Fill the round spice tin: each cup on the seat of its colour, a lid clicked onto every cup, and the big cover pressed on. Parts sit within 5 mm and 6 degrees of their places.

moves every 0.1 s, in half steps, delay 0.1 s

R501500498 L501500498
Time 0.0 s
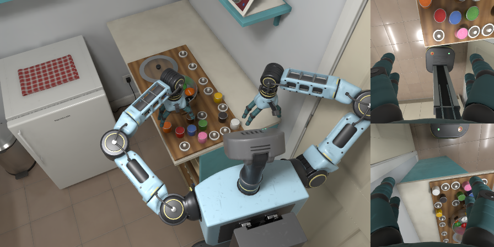C554 R564754441500600500404500473112t519434631i519566631m481566631r481434631e631694404 L479762447500600500596500528112t519566631i519434631m481434631r481566631e433720387

B500502498
B502507492
B504514483
R495498496 B506521474
L492500497 B507529466
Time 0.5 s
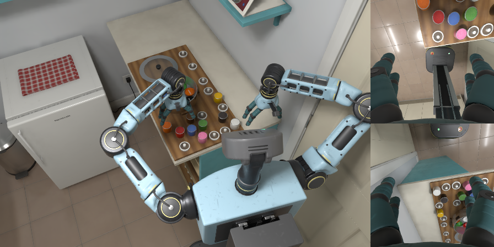C554 R564754440499600500403499476112t519434631i519566631m481566631r481434631e630694401 L479762449500600500597500524112t519566631i519434631m481434631r481566631e432720389

B509535459
B511541452
B513546445
B515551439
B517555434
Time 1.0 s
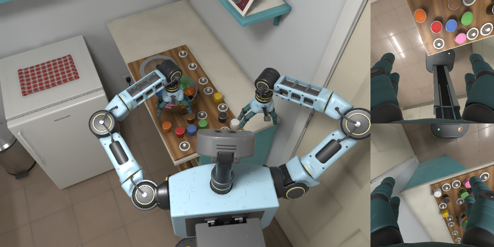C554 R559754435500600500400500493112t519434631i519566631m481566631r481434631e618694387 L477762459500600500600500507112t519566631i519434631m481434631r481566631e421720407

B518559429
B519562425
R496498499 B520565422
B520566421
B521567420
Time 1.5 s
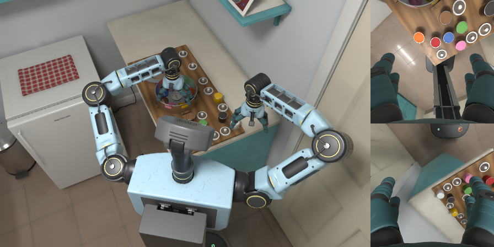C554 R550753430500600500402500521112t519434631i519566631m481566631r481434631e594694368 L477762475500600500598500479112t519566631i519434631m481434631r481566631e409720440

B521567419
B521567419
B520566421
B520564424
B519560427
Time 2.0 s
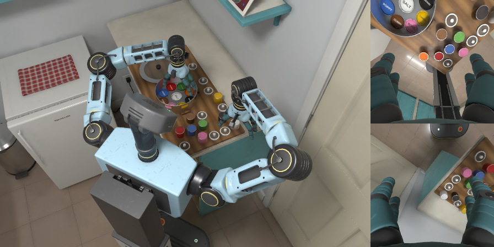C554 R538753428500600500413500549112t519434631i519566631m481566631r481434631e562694355 L482762492500600500587500451112t519566631i519434631m481434631r481566631e407720478

B517557431
B515553436
B514549442
B513543448
B511538455
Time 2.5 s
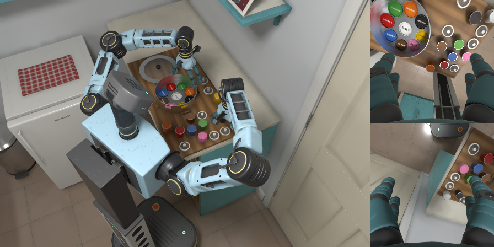C554 R529753428500600500427500569112t519434631i519566631m481566631r481434631e533694351 L490762504500600500573500432112t519566631i519434631m481434631r481566631e415720510

B508531463
B506525470
B505518478
B503511487
hold
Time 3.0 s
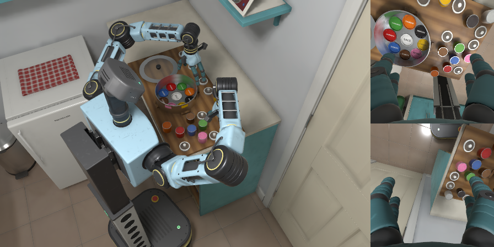C554 R525753429500600500436500577112t519434631i519566631m481566631r481434631e519694352 L495762510500600500564500423112t519566631i519434631m481434631r481566631e422720526

hold
L499498496
hold
hold
hold
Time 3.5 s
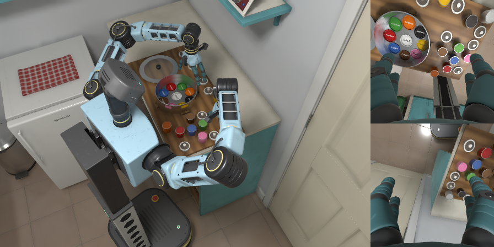C554 R525753429500600500436500577112t519434631i519566631m481566631r481434631e518694353 L496762509500600500564500423112t519566631i519434631m481434631r481566631e422720526

hold
hold
hold
R525514490t500507500i500493500m500493500r500507500 L516516486500504500500t500493500i500507500m500507500r500493500
R555532482501500498500t500512500i500488500m500488500r500512500 L537538475499508502500t500488500i500512500m500512500r500488500
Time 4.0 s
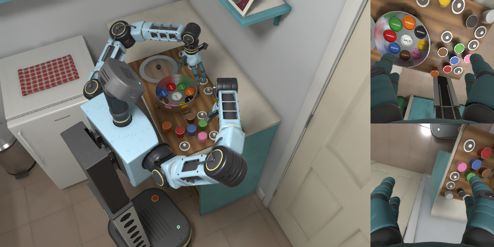C554 R525754429500600500436500577112t519434631i519566631m481566631r481435631e518694353 L496762509500600500564500423112t519566631i519434631m481434631r481566631e422720526

R591554471503500497500t500511500i500489500m500489500r500511500 L564562459499514502500t500488500i500512500m500512500r500488500
R615568465504500495500t500511499i500489499m500489499r500511499 L580578450499518504500t500489500i500511500m500511500r500489500
R627578461504500495500t500511500i500489500m500489500r500511500 L586590444497522503500t500489500i500511500m500511500r500489500
R627584459503500492500t500511500i500489500m500489500r500511500e537554486 L586596444497524503500t500489500i500511500m500511500r500489500
R625588460503500492500t500512500i500488500m500488500r500512500 L581600446497528501500t500489500i500511500m500511500r500489500
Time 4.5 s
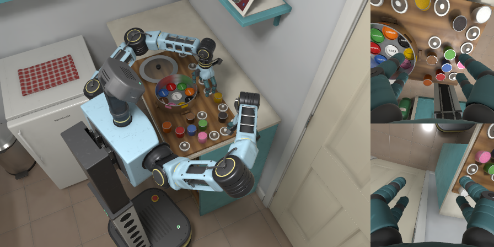C554 R547767423501600502436499577079t519453631i519548631m481548631r481452631e523701349 L511778500496600498554501416079t519547631i519452631m481452631r481548631e437725521

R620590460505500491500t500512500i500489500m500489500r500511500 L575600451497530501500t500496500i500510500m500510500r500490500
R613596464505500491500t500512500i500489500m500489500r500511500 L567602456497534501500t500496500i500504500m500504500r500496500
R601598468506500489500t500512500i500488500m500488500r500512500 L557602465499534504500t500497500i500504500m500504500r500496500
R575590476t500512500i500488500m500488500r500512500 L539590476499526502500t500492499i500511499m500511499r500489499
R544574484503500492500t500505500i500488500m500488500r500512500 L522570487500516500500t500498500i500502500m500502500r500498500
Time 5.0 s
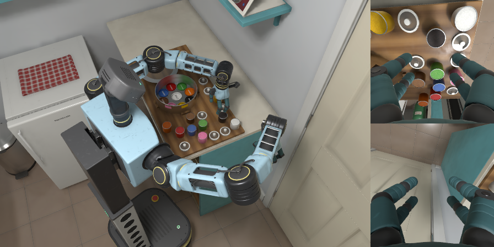C554 R573788415505600506436499577044t519472631i519532631m481532631r481468631e531712348 L527800490492600498533500405060t519538631i519462631m481462631r481538631e455738507

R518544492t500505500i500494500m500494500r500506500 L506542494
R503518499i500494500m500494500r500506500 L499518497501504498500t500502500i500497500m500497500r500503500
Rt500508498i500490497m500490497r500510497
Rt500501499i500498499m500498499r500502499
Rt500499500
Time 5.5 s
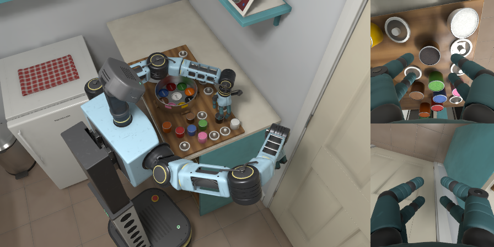C554 R577796414508599507436500577021t519481630i519519630m481519630r481481630e533715349 L529808489492600498527501404057t519536631i519464631m481464631r481536631e458743502

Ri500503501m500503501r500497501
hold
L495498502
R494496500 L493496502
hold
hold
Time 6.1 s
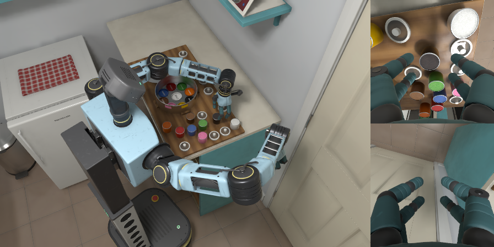C554 R578796414508599507436500577026t519479631i519521631m481521631r481479631e533715349 L529808489492600498527501404057t519536631i519464631m481464631r481536631e458743502

hold
L479494499498500499500
L463492497
L453496496
L455502496
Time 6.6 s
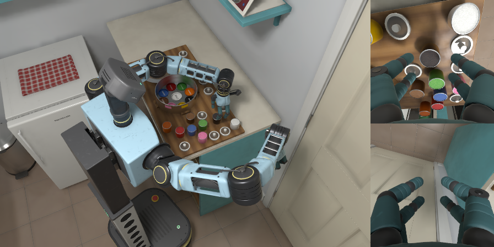C554 R578796413508599507436500577026t519479631i519521631m481521631r481479631e533715349 L527807489492600498527500404057t519536631i519464631m481464631r481536631e456742505

L469504497
hold
hold
hold
hold
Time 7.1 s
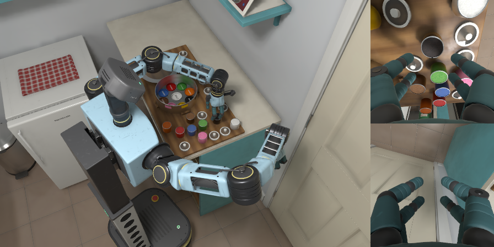C554 R577796413508599507436500577026t519479631i519521631m481521631r481479631e533715349 L521807488492600498527500404057t519536631i519464631m481464631r481536631e452741510

L496522501
L497546501
L497562501
L498558499
L496544499
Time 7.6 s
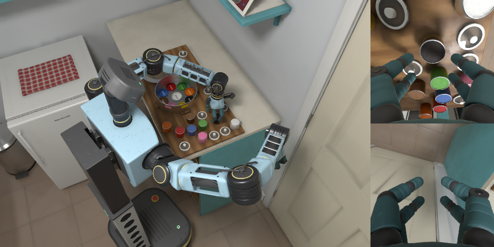C554 R577796414508599507436500577026t519479631i519521631m481521631r481479631e533715349 L521814488492600497528500404057t519536631i519464631m481464631r481536631e453745509

L496528499
hold
L497504501
hold
hold
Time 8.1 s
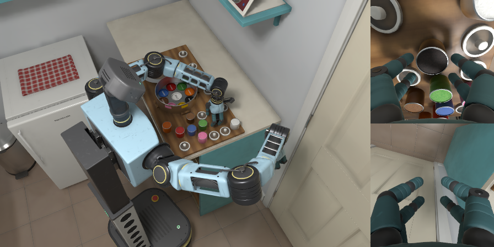C554 R577796414508599507436500577026t519479631i519521631m481521631r481479631e533715349 L521820488492600498527500404057t519536631i519464631m481464631r481536631e453748509

hold
Lt500494500i500506500m500506500r500494500
Lt500488500i500512500m500512500r500488500
Lt500488500i500512500m500512500r500488500
Lt500498499i500504499m500504499r500496499
L496494501t500499499i500504499m500501499r500499499
